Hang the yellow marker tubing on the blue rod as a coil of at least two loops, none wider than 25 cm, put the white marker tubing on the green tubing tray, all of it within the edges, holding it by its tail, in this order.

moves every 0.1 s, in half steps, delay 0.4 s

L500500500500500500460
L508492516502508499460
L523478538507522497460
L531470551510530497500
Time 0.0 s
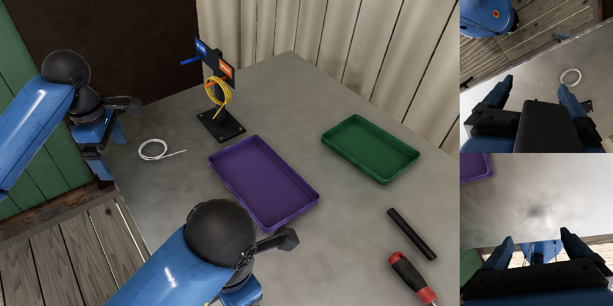C547 R495639300502600510555507417094e437593238 L430639375506600505507494600094e381607312

L534468557512534497460
L535468559511534495461
L536468556511534495500
L535468554512534497500
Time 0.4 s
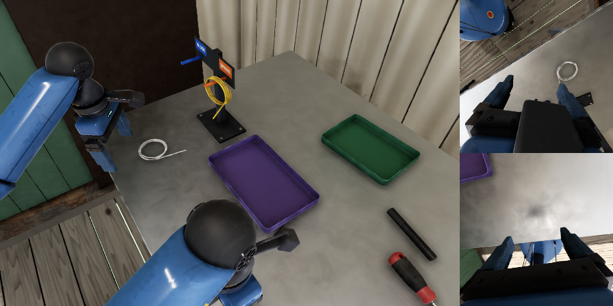C547 R495639299502600510555507417094e437593238 L433636381508599508518491598084e384606315

L533466555512534497500
L534466557511534495500
L536468556511532495500
L536468556512532497500
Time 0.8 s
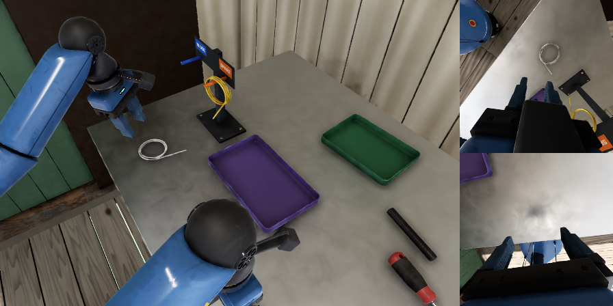C547 R495639300502600510555507417094e437593238 L441629393514598513542482589038e391605325

L536466556512534497500
L540468556509534496500
L547470557509530496500
L555476554509522496500
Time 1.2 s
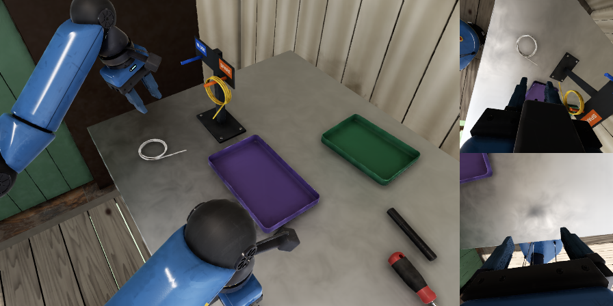C547 R495639299502600510555507417094e437593238 L449622406521596517563474573038e397601335

L562486546505514497500
L559494536
L551498527
L534500515
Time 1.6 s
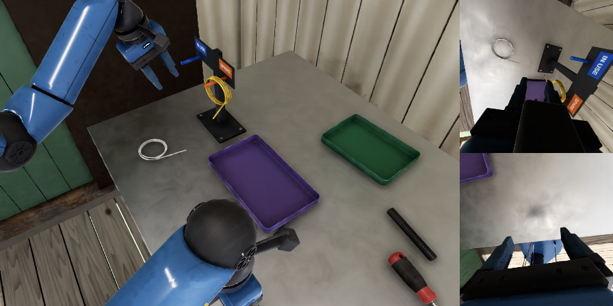C547 R495639299502600510555507417094e437593238 L459615418528594518577467554038e403596346

L513498505
hold
hold
L501502502
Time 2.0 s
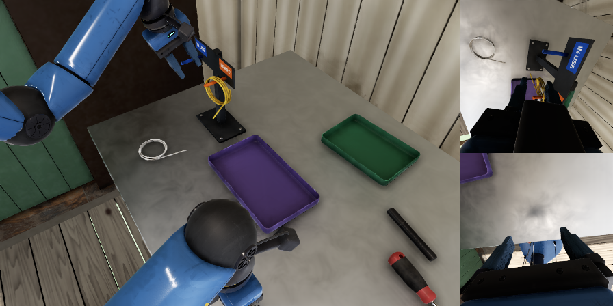C547 R495639300502600510555507417094e437593238 L472614426529594518579466550038e411589354

L511518510
L522534518500502500500
L527538516
L527534509
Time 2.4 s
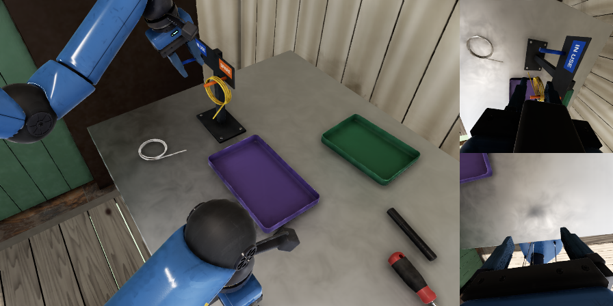C547 R495639299502600510555507417094e437593238 L472614426529594518579466551038e412588355

L522524496
L517516485
L514512478
L514508478
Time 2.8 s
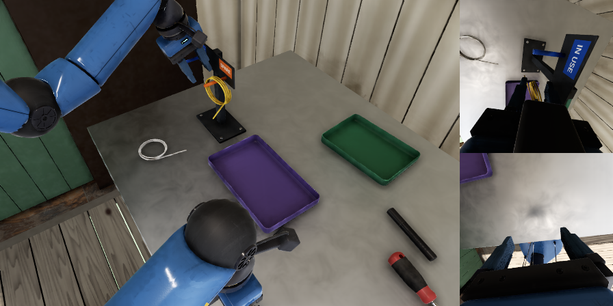C547 R495639300502600510555507417094e437593238 L477621429529594518580466550038e414586356

L507504488
hold
hold
L500502500500500500462
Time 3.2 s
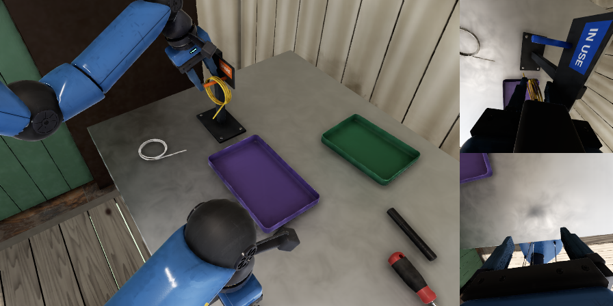C547 R495639299502600510555507417094e437593238 L481625425529594518580466550038e415586354

L500500500
hold
hold
hold
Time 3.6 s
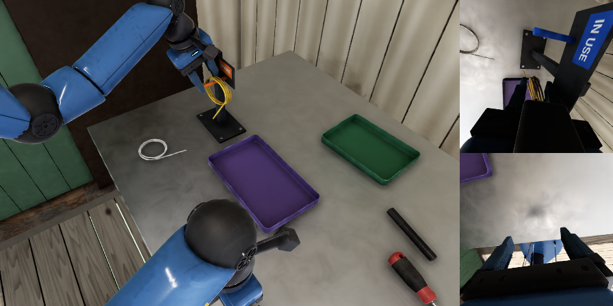C547 R495639300502600510555507417094e437593238 L482625424529594518580466550038e416587353

hold
hold
hold
L490484498
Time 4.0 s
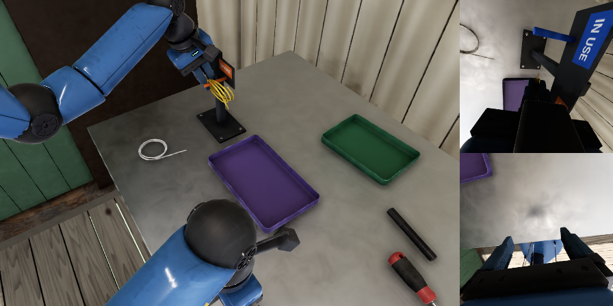C547 R495639299502600510555507417094e437593238 L482625424529594518580466550009e416587353

L479470493
L459476480
L441486469
L427494473
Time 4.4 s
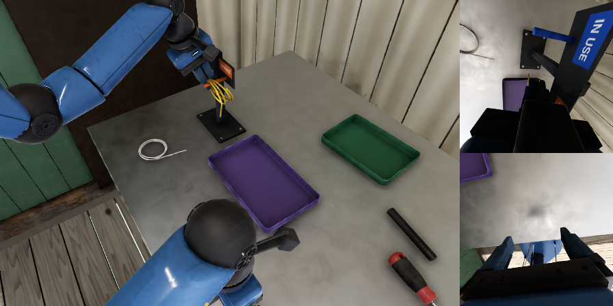C547 R495639300502600510555507417094e437593238 L482625424529594518580466550009e416587353

L422496491
L427498533
L437500572
L445500589
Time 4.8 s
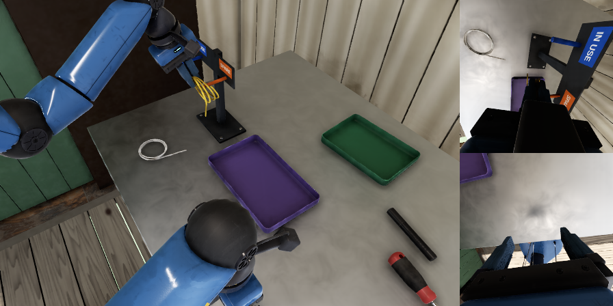C547 R495639300502600510555507417094e437593238 L472620419529594519579465550009e410592349

L451500588
L475500568
L498498543
L508498521
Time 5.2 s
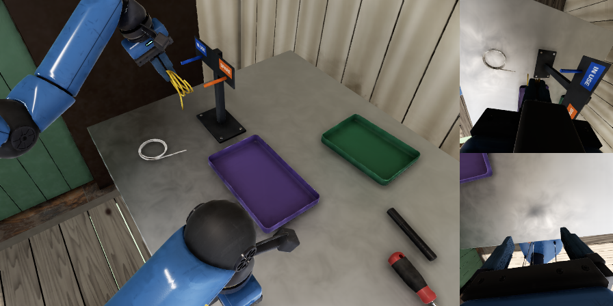C547 R495639299502600510555507417094e437593238 L457620429529594518580466550009e404593351

hold
hold
hold
L520500515
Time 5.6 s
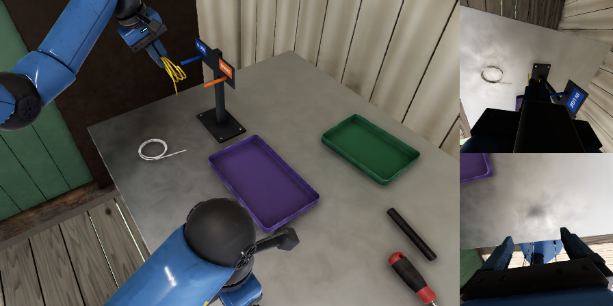C547 R495639300502600509555507417094e437593238 L453620442529594518580466550009e403587361

L543502528
L551504533
L549504532
L538508524
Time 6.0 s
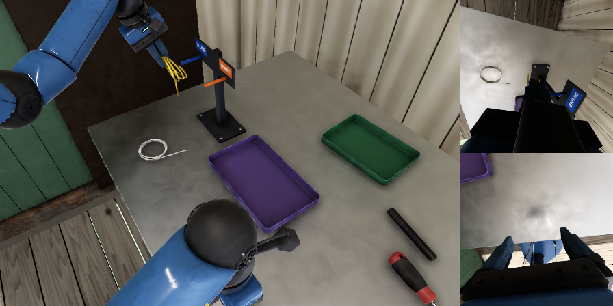C547 R495639299502600510555507417094e437593238 L453620442529594518580466550009e404586362

L525514515
L515518508
L509516505
L504512503
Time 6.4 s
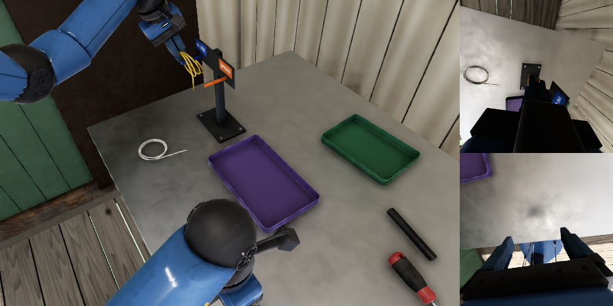C547 R495639300502600510555507417094e437593238 L464621449529594518580466550009e410578368

hold
hold
hold
L499500498500500500513
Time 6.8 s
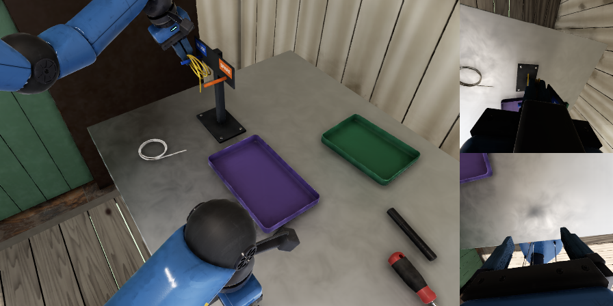C547 R495639299502600510555507417094e437593238 L468624451529594518580466550009e413575370

hold
hold
hold
hold
hold
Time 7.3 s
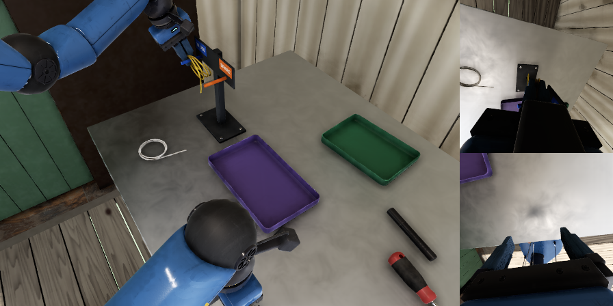C547 R495639299502600510555507417094e437593238 L468625451529594518579466550009e413575370

L486488518
L471476532
L454472524
L443478505
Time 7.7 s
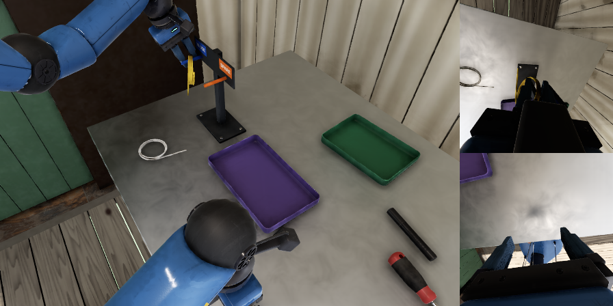C547 R495639300502600510555507417094e437593238 L468625451529594518580466550022e413575370

L427486482500502500500
L420490463503506501500
L438502454504516503500
L467514454507526505500
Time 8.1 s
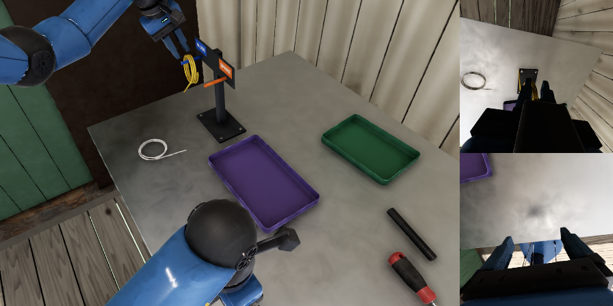C547 R495639300502600510555507417094e437593238 L460620456529594518580466550022e410573373

L490522460508532507500
L504526467508534507500
L510526471508534507500
L511524472510534506500
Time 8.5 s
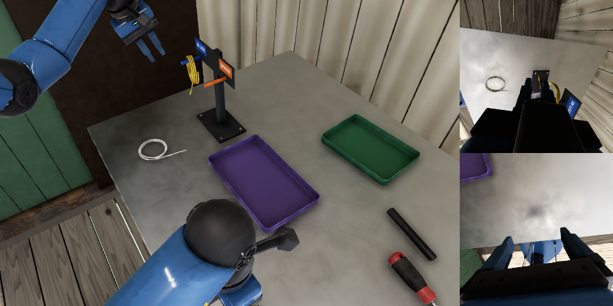C547 R495639299502600510555507417094e437593238 L446619448530594518584465542022e402584366

L510524471510534506500
L509522469509534505500
L509524469507534505500
L510524471508534507500
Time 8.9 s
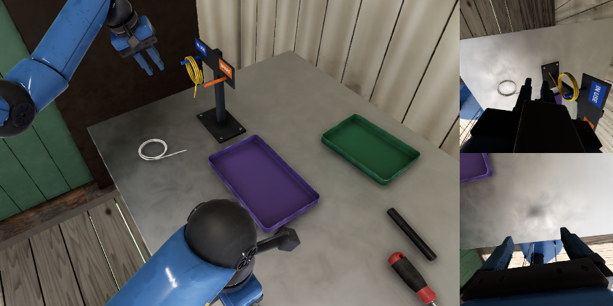C547 R495639300502600509555507417094e437593238 L447625440529594517593468516022e400589359

L511524472510534506500
L511524472509534505500
L510524471509534505500
L510522471509534505500
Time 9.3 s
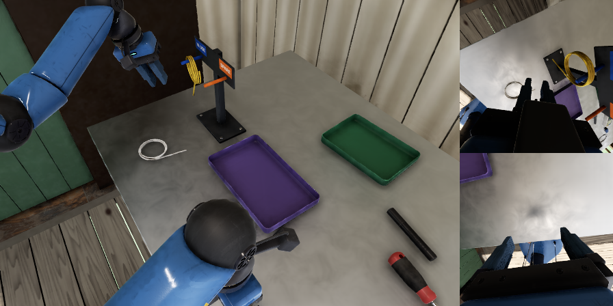C547 R495639299502600510555507417094e437593238 L449630433529594516595472489022e400593354

L509522469510534506500
L510522471510534506500
L510524471509534505500
L510524471509534505500
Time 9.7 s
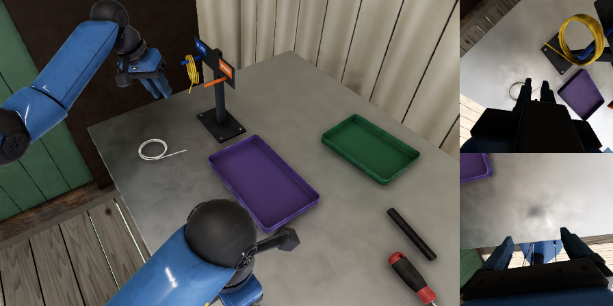C547 R495639300502600510555507417094e437593238 L451635427529594515590478462022e399595349

L510524471509534505500
L510522471509534505500
L510524471507534505500
L510524471509534505500
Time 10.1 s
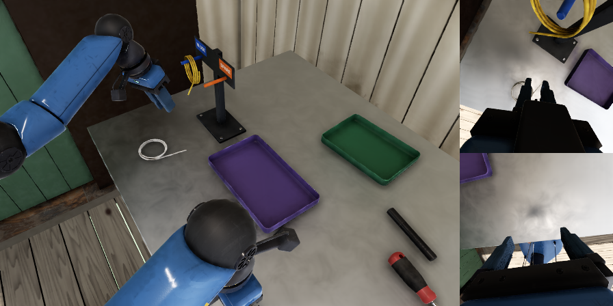C547 R495639299502600510555507417094e437593238 L454640420529595514578485439022e399598344

L508530472509534505500
L508536472509532505500
L507548477506526504500
L504560485504518503500
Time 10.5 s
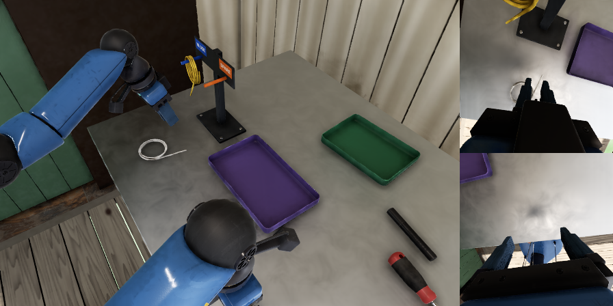C547 R495639299502600510555507417094e437593238 L456646414529595513559493419022e398600339

L504558494
L502548499502502499500
L500528500
L497508499500500500500
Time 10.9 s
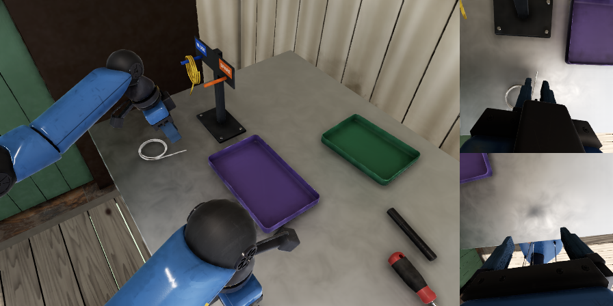C547 R495639299502600510555507417094e437593238 L458655408529595512540499408022e397601335

hold
hold
hold
L498504501
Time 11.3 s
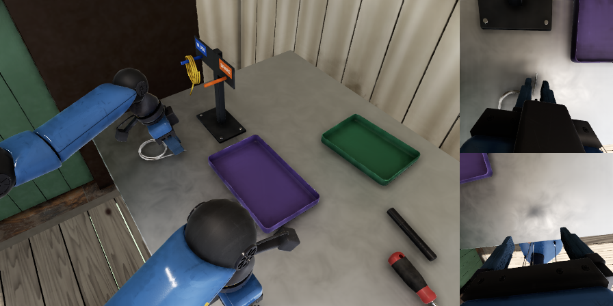C547 R495639300502600510555507417094e437593238 L458664408529595512538500407022e397601334

L496508500
L495510498500498500500
L495510498
L495510498
L496510500
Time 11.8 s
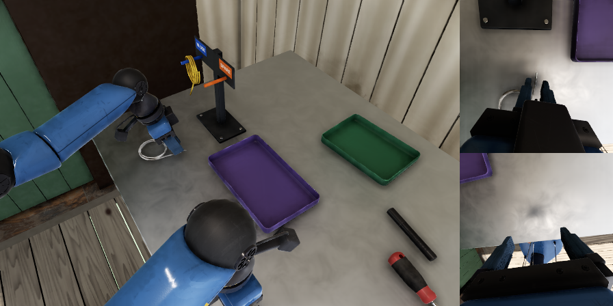C547 R495639299502600510555507417094e437593238 L458664407529595512538500407022e397601335

L498510501
L500512500
L500512500
L500512500
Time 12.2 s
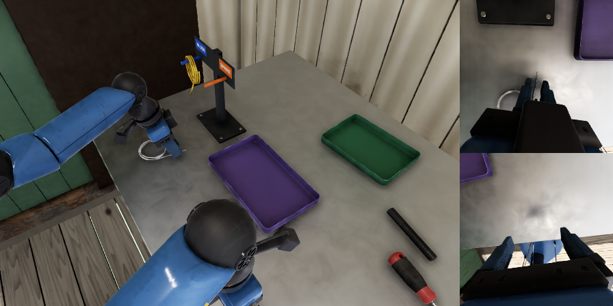C547 R495639299502600510555507417094e437593238 L457666407529595512538500408022e396602334

L500500500500500500494
hold
hold
hold
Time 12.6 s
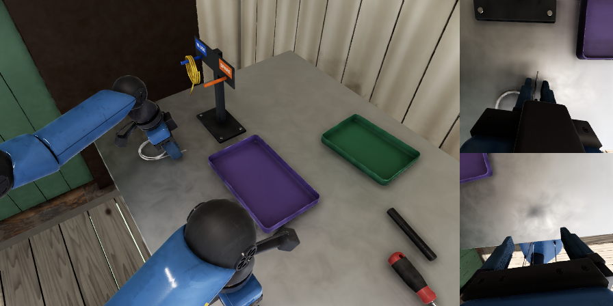C547 R495639299502600510555507417094e437593238 L457668407529595512538500408022e396602334

hold
L498500501500500500494
hold
L501500502500500500497
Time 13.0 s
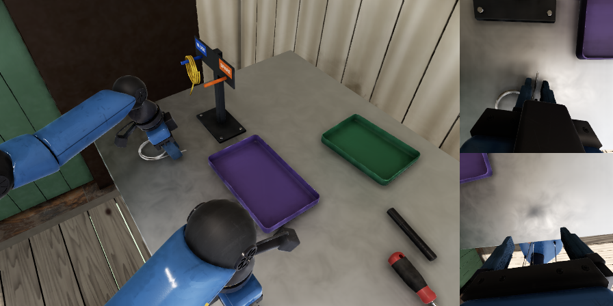C547 R495639300502600510555507417094e437593238 L457668407529595512538500408022e396602334

hold
L500500500500500500497
hold
hold
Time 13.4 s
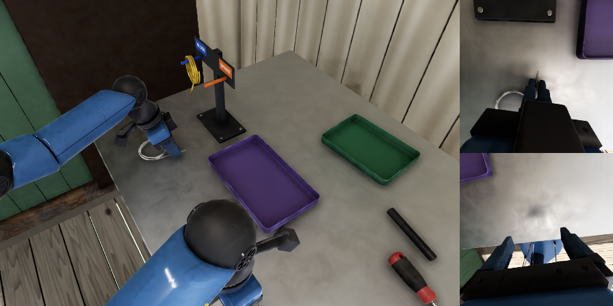C547 R495639299502600510555507417094e437593238 L457668407529595512538500408009e396602334

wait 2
L501464497500500500504
L503428496502502499500
L506410490504502500500
L514406482507504501500
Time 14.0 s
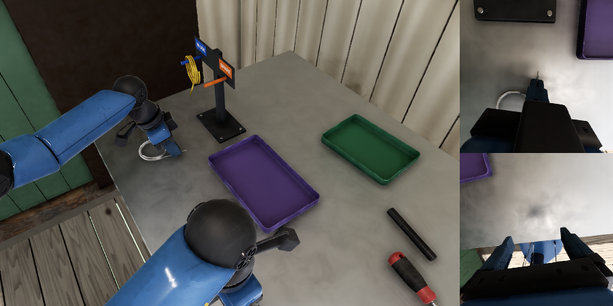C547 R495639300502600510555507417094e437593238 L457668407528595512538500408002e396602334

L522406472510508502500
L530414461513510500500
L540428450518512500500
L546442444522514500500
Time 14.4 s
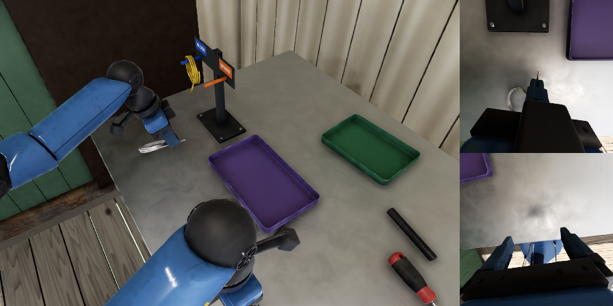C547 R495639300502600509555507417094e437593238 L458655406529595514538502407002e395602332

L540460450520512499500
L528478462514510498500
L515492480
L505498496502502499500
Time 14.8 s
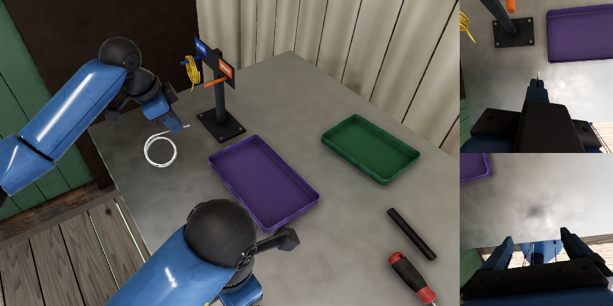C547 R495639300502600509555507417094e437593238 L464636398530593522531513406003e396603327

hold
hold
hold
hold
